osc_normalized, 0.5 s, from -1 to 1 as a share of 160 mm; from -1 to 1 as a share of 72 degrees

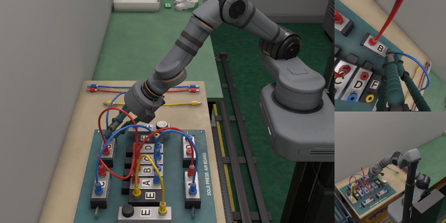R 628 27 74, 61 -7 -79, 78 -11 62, 19. Base. Camera 457 989 853, 0 -81 -59, -100 0 1

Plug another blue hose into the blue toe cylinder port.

[0.003, -0.001, 0.001, 0.000, -0.006, 0.000, 0.51, 0.000, 0.000, 0.000]
